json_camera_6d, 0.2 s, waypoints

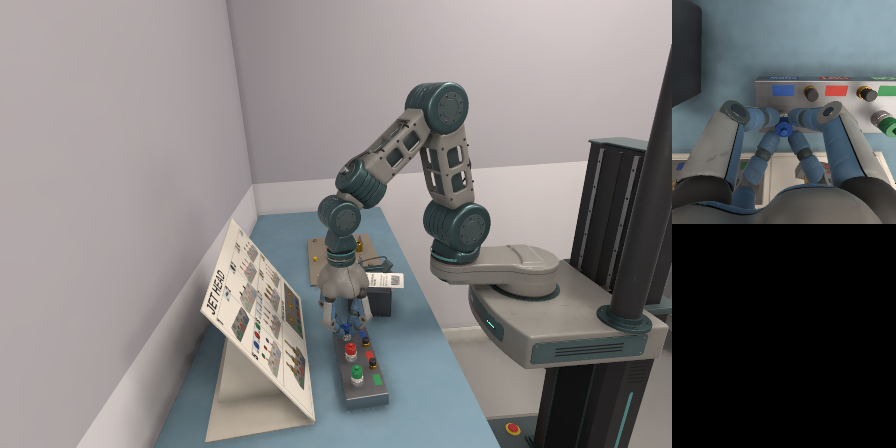R 21 226 825, 6 93 35, -60 32 -73, 22, tips 0 -21 157, 20 0 158, 0 21 158, -21 0 157. Base. Camera 568, -6 -93 -35
{"arm": {"position": [0.021, 0.226, 0.825], "rotation": [0.796, 0.167, -0.581, -0.602, 0.316, -0.734], "gripper": 0.022, "thumb": [0.000, -0.021, 0.157], "index": [0.020, 0.000, 0.158], "middle": [0.000, 0.021, 0.158], "ring": [-0.021, 0.000, 0.157]}, "base": [0.000, 0.000, 0.000]}

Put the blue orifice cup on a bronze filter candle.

{"arm": {"position": [0.021, 0.226, 0.825], "rotation": [0.796, 0.167, -0.581, -0.602, 0.316, -0.734], "gripper": 0.033, "thumb": [0.000, -0.026, 0.157], "index": [0.027, 0.000, 0.158], "middle": [0.000, 0.026, 0.158], "ring": [-0.026, 0.000, 0.157]}, "base": [0.000, 0.000, 0.000]}
